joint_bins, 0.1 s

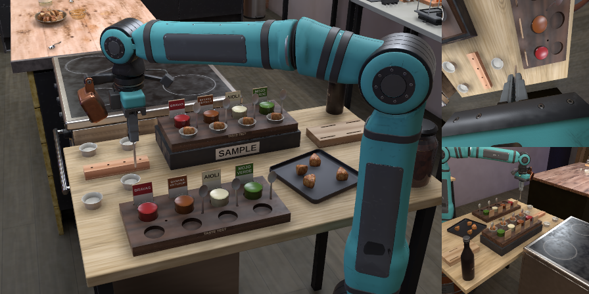R joints -43 -4 100 0 84 -41, 469 382 1001, 0 1 -100, -99 10 0, 4. Camera -599 651 1587, 79 -36 -50, -42 -91 0

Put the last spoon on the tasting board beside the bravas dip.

124 121 135 130 127 132 12
